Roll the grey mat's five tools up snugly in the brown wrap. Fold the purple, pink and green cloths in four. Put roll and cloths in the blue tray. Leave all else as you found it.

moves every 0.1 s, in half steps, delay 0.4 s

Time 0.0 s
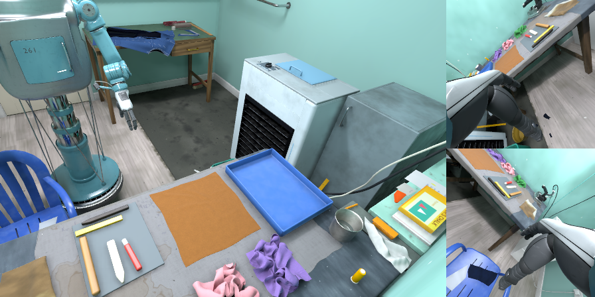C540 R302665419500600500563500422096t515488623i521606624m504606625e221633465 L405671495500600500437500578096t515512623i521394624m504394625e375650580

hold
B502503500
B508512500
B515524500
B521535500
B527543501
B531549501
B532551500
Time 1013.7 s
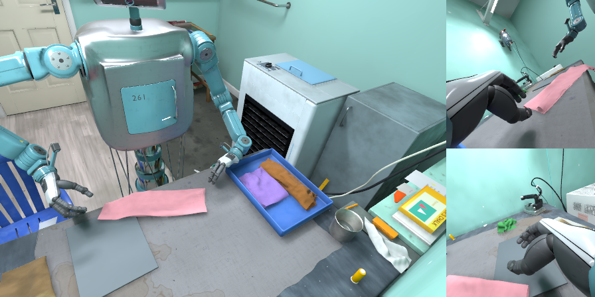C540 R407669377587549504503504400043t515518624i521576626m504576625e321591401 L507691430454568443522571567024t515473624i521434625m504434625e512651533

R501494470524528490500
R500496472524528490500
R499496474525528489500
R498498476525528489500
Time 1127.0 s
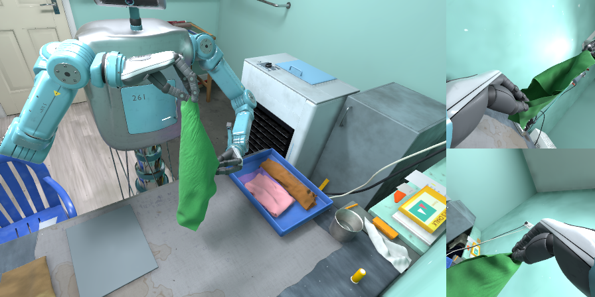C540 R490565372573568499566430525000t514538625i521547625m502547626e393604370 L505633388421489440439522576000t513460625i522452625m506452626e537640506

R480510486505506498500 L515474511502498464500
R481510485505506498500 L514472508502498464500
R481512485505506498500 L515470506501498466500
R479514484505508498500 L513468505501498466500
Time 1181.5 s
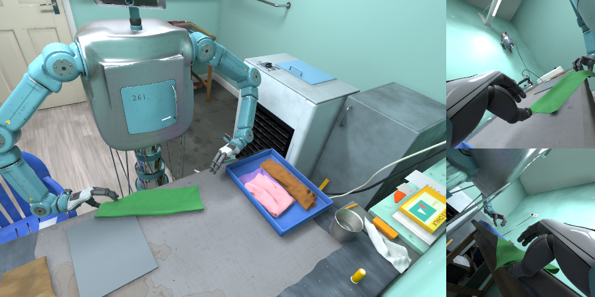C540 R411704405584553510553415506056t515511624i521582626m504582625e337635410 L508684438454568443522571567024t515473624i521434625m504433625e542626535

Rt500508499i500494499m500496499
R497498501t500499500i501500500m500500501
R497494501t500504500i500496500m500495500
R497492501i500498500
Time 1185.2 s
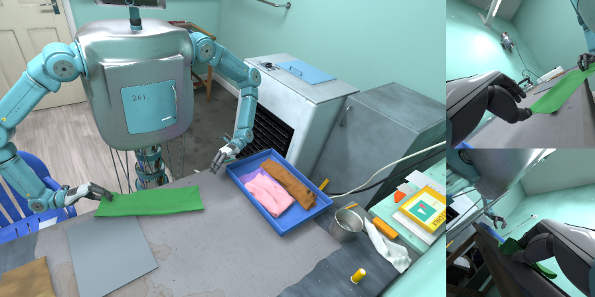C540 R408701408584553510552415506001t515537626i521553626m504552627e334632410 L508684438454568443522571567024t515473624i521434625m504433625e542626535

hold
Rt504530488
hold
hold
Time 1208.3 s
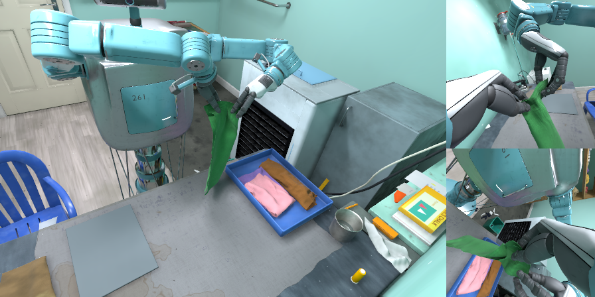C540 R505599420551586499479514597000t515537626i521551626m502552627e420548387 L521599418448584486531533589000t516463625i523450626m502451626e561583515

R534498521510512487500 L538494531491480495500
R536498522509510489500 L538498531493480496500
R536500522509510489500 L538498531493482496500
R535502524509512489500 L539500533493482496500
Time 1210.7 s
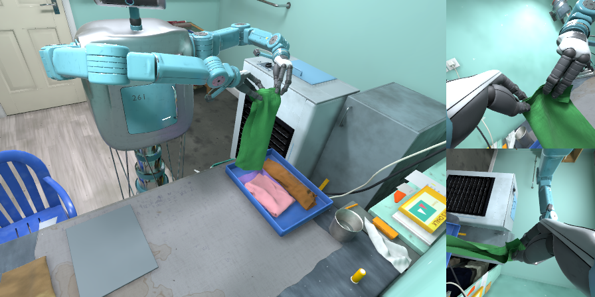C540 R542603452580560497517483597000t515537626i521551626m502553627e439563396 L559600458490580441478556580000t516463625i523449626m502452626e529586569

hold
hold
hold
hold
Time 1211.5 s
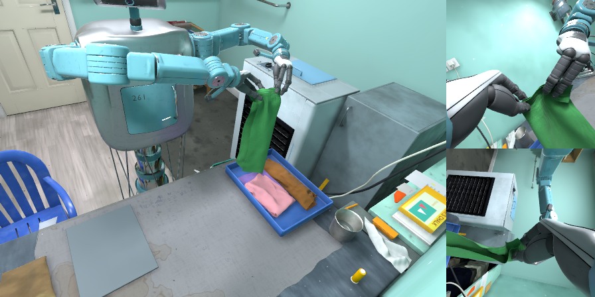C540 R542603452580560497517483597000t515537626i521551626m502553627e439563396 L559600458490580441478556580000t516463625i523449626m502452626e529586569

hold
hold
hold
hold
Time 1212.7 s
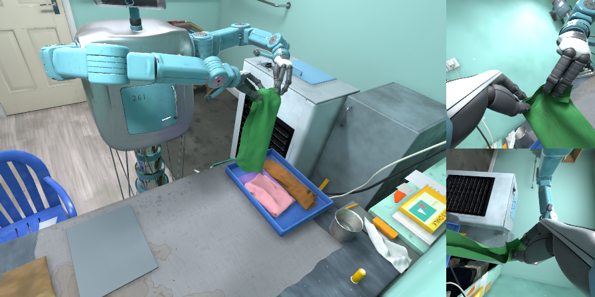C540 R542603452580560497517483597000t515537626i521551626m502553627e439563396 L559600458490580441478556580000t516463625i523449626m502452626e529586569

hold
hold
hold
hold
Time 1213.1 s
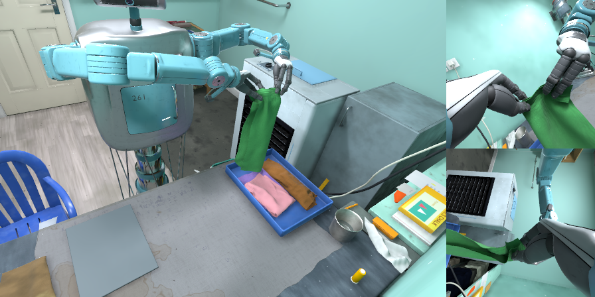C540 R542603452580560497517483597000t515537626i521551626m502553627e439563396 L559600458490580441478556580000t516463625i523449626m502452626e529586569

hold
hold
hold
hold
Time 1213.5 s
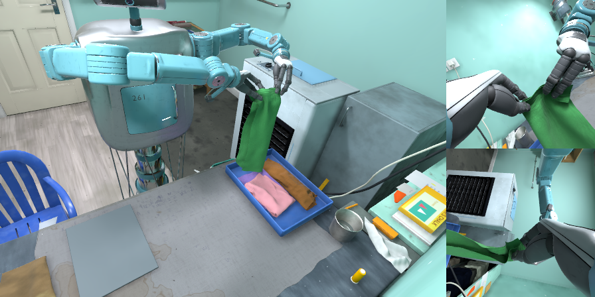C540 R542603452580560497517483597000t515537626i521551626m502553627e439563396 L559600458490580441478556580000t516463625i523449626m502452626e529586569

hold
hold
hold
hold
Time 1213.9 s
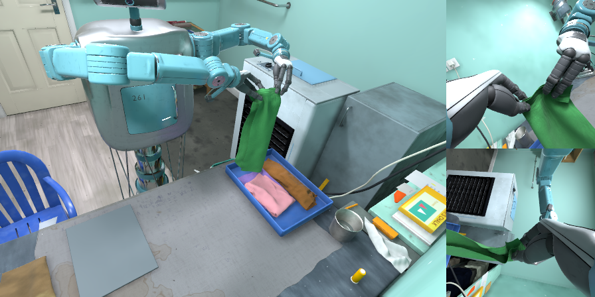C540 R542603452580560497517483597000t515537626i521551626m502553627e439563396 L559600458490580441478556580000t516463625i523449626m502452626e529586569

hold
R498502495500498500500 L503500499501498498500
R499502493501496503500 L504502497502498497500
R501502489501494503500 L503502495503496495500
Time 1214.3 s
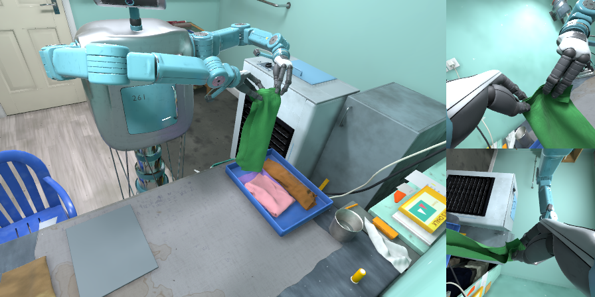C540 R542603452580560497517483597000t515537626i521551626m502553627e439563396 L559600458490580441478556580000t516463625i523449626m502452626e529586569

R501502489499492502500 L504502493504496493500
R501504489499490502500 L504502493507494492500e502466497
R501506489499490502500 L507500492505494491500e502462497
R499506490501490503500 L507502492505494491500e502466497
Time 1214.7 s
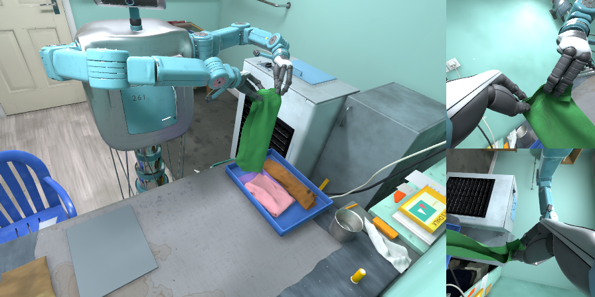C540 R542604452579561499515482597000t515537626i521551626m502553627e439565395 L559600458492581442477556580000t516463625i523449626m502452626e529585569

R499504490501492503500 L504502493504494493500e500468496
R499504493499494502500 L503502495504496493500e500472496
R499502493499494502500 L503500495503498495500
hold
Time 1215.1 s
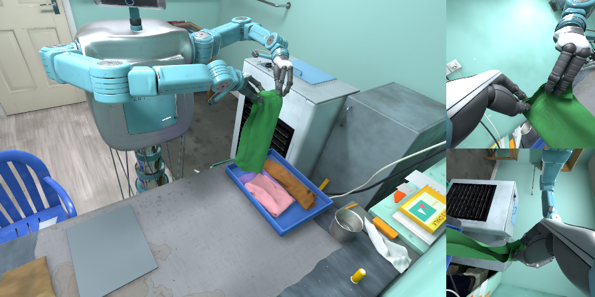C540 R542605451578562505508483598000t515537626i521551626m502553628e440572394 L561600457499583444477554581000t516463625i523449626m502452626e529580569

hold
hold
hold
hold
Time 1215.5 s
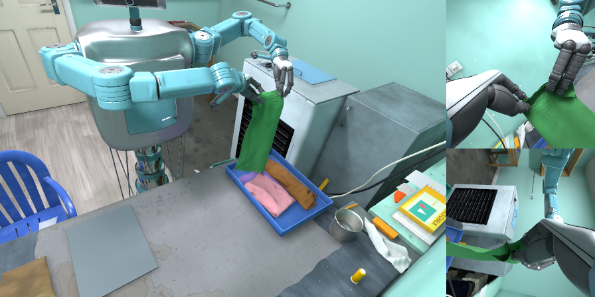C540 R542605450577563508504483598000t515537626i521551626m502553628e441576394 L561601456504584446477553582000t517463625i523449626m502452626e529574568

hold
hold
hold
hold
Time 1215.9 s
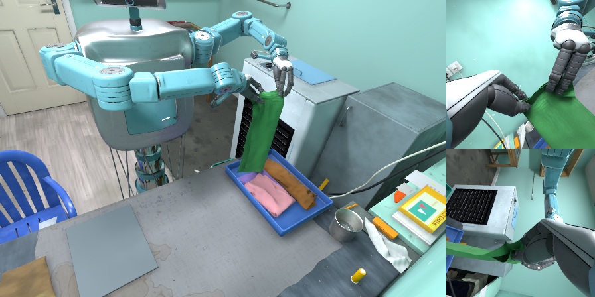C540 R542605450577563508504482598000t515537626i521551626m502553628e441577394 L561601456504584446477553582000t517463625i523449626m502452626e529574568

hold
hold
hold
R499502497 L502502501498500499500e497494501
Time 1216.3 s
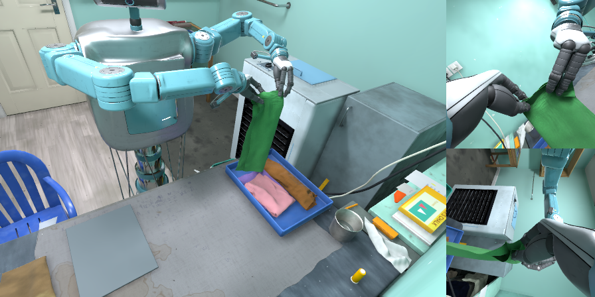C540 R542605450577563508504483598000t515537626i521551626m502553628e441577394 L561601456504584446477553582000t517463625i523449626m502452626e529574568

R500504496 L503504504497498498500e494494503
R501506494 L503504504494498499500e493500505
R504508493 L503504504492498498500e492506507
R504510493 L502504505490500497500
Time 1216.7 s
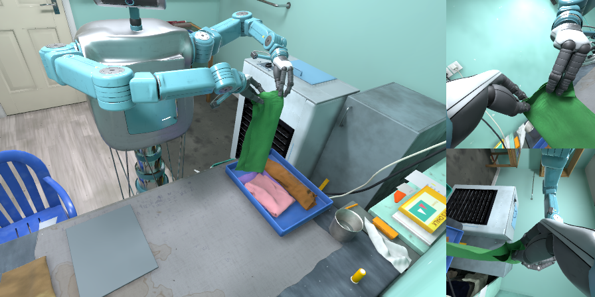C540 R542605450577563508504483598000t515537626i521551626m502553628e441577394 L561601456504584446477553582000t517463625i523449626m502452626e529574568

R504508493 L502504505492500498500
R503506495 L503504504494500499500
R501506494 L501504503495498497500
hold
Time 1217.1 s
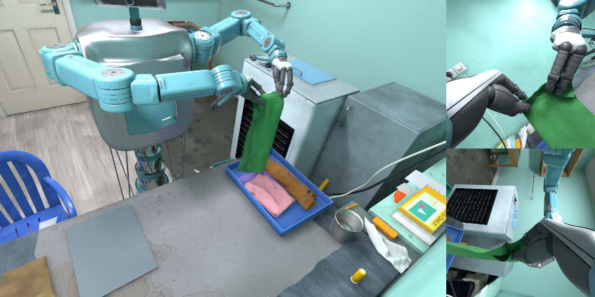C540 R543607449577563509504482598000t515537626i521551626m502553628e442578395 L562602456506582442477557579000t517463625i523449626m502452626e527574569

hold
hold
hold
hold
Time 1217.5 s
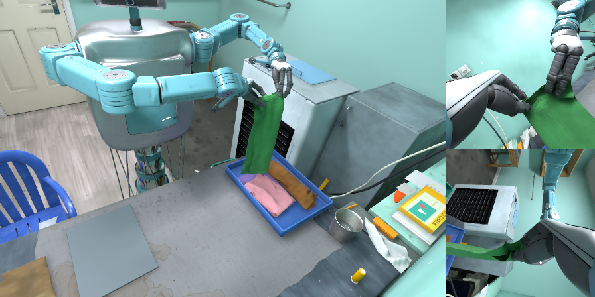C540 R544608449577563509503482598000t515537626i521551626m502553628e442579395 L562602457508579439477561576000t517463625i523449626m502452626e526577570

hold
hold
hold
hold
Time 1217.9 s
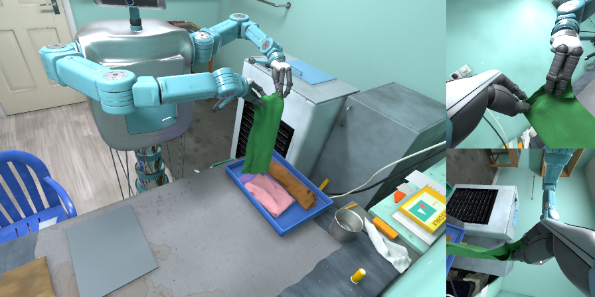C540 R544608449577563509503482598000t515537626i521551626m502553628e442580395 L562602457508578439477561575000t517463625i523449626m502452626e525577571

hold
hold
hold
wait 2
R500500496501500503500 L502498501
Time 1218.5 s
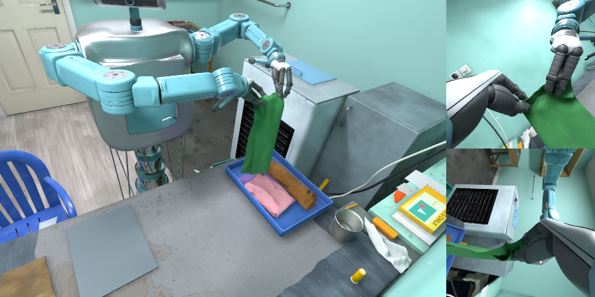C540 R544608449577563509503482598000t515537626i521551626m502553628e442580395 L562602457508579439477561576000t517463625i523449626m502452626e525577571

R500498496501502507500
R500496496499502511500
R498496495500502512500
R500496496501502514500
R500496496501502514500 L500498500
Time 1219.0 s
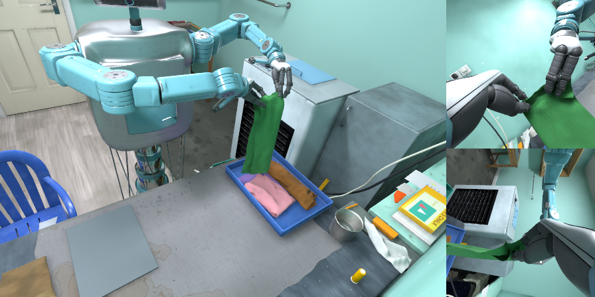C540 R544608449576564509504482598000t515537626i521551626m502553628e442580395 L562602457508579439477561576000t517463625i523449626m502452626e525577571

R500496496499500513500
R498498495499500513500 L500498500
R498496495500502512500
R500498496500502509500
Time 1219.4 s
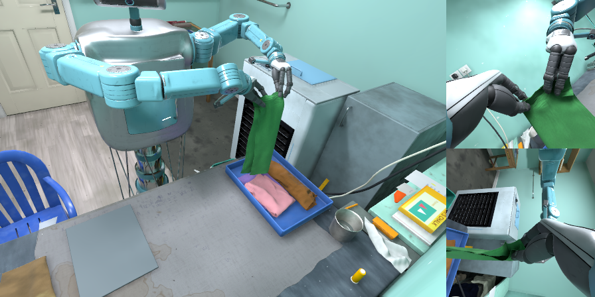C540 R544607448570571508506482598000t515537626i521551626m502553628e444577398 L562602457508578439477561575000t517462625i523449626m502452625e525577571

hold
hold
hold
hold
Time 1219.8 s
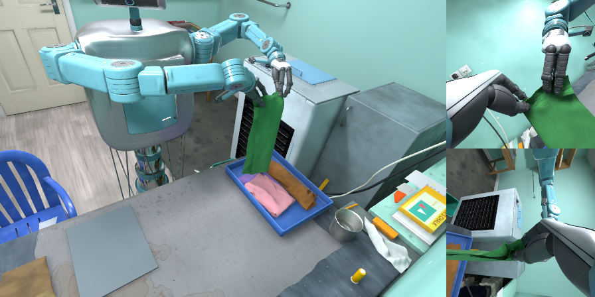C540 R544607448564576508508482598000t515537626i521551626m502553628e446575401 L562602457508578439477561575000t517462625i523449626m502452625e525577571

hold
hold
hold
hold
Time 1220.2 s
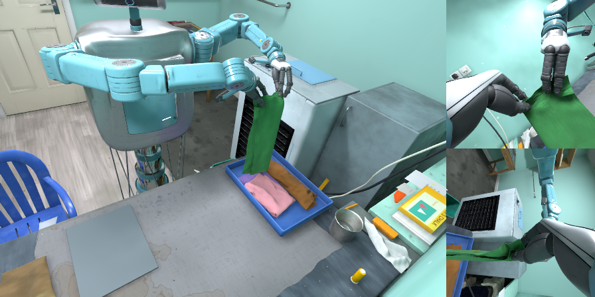C540 R544607448563577508509483598000t515537626i521551626m502553628e447574402 L562602457508579439477561576000t517462625i523449626m502452625e525577571

hold
hold
hold
R498500495
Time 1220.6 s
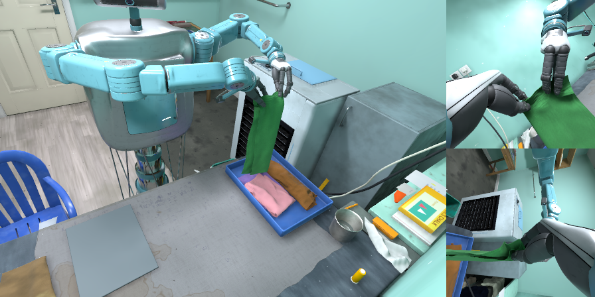C540 R545607448563577508509483598000t515537626i521551626m502553628e447574402 L562602457508578439477561575000t517462625i523449626m502452625e525577571

R500504488500502500500 L503502495498500499500
R503508483501504498500 L504506489497498498500
R505512480499506497500 L506510485495496497500
R504512477497506496500 L506510485495496497500
R505510480497506496500 L505510487495496497500
R505510480500506496500 L506508485495496497500
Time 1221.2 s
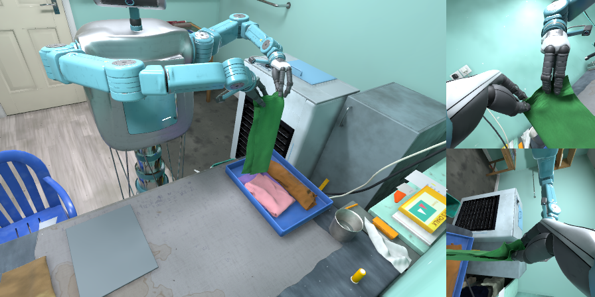C540 R545607448563577508509482598000t515537626i521551626m502553628e446575402 L562602457509578438477562575000t517462625i523449626m502452625e526577570

R506512478500506496500 L509510484495498497500
R508512474498506495500 L510510483495498497500
R510514474498508495500 L511510481495496497500
R511514472498508495500 L511512481497496498500
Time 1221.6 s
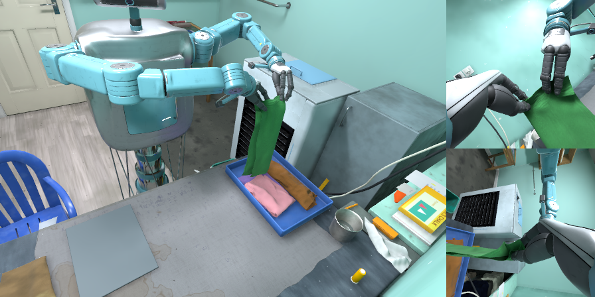C540 R546609444565575505512483598000t515537626i521551626m502554628e446576400 L563604454512576436476565572000t517462625i523449626m502452625e528575569

R509514471498508492500 L512512479497496498500
R510514469498510492500 L513512477497496498500
R511516472498510492500 L513512477497496498500
R511516472498510492500 L514512480
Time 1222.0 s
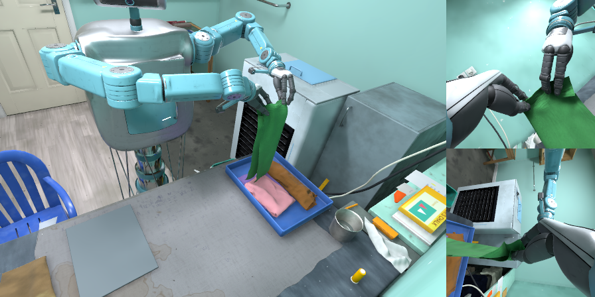C540 R548611441568573503515482597000t515537626i521551626m502554628e445578399 L565606451515573433476568570000t517462625i523449626m502453625e531574566

R512516470498510492500 L514512480498498499500
R512518470498510492500 L514514478
R511518467495510493500 L515516477500498500500
R511518467495512493500 L516516475
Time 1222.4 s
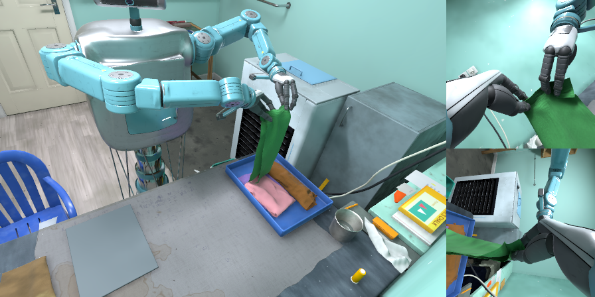C540 R551614436572569498520482596000t515537626i521551626m502554628e444581397 L567609445518571432475570567000t517462625i523448626m502453625e537572561

R513520468496512491500 L515516477500498500500
R513520468496512491500 L515516477
R509516471495510493500 L514514480
R507514476497508494500 L512512486
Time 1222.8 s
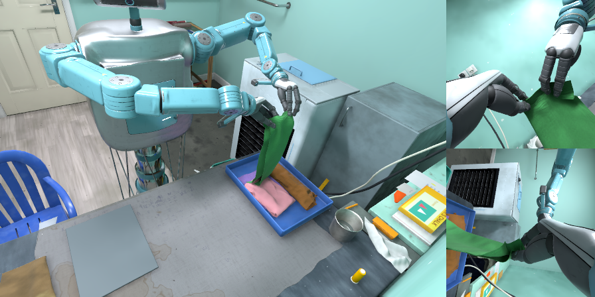C540 R554617431576565492524483595000t515537626i521551626m502555628e444584397 L570612441519571432475571566000t517462625i523448626m502453625e541573557

R504508484497506496500 L508506493
hold
R498500492
hold
